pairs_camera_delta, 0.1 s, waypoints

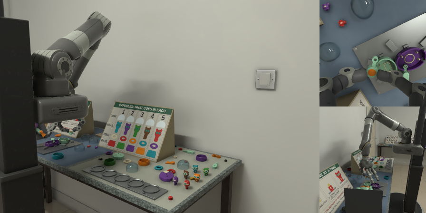R -510 143 1475, 0 99 14, -91 6 -40, 17, tips 0 -23 158, 30 116 164, 0 18 160, -30 116 164. Base. Camera 441, 1 -99 -15

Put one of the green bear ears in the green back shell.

position x=-25 y=+0 z=+25 rotation rx=+0.1 ry=+3.9 rz=+1.1 grip=-4 thumb thumb_x=+0 thumb_y=+1 thumb_z=-1 index index_x=+0 index_y=+0 index_z=+0 middle middle_x=+0 middle_y=-2 middle_z=-1 ring ring_x=+0 ring_y=+0 ring_z=+0 | base forward=+1 left=+0 turn_left=+0.0
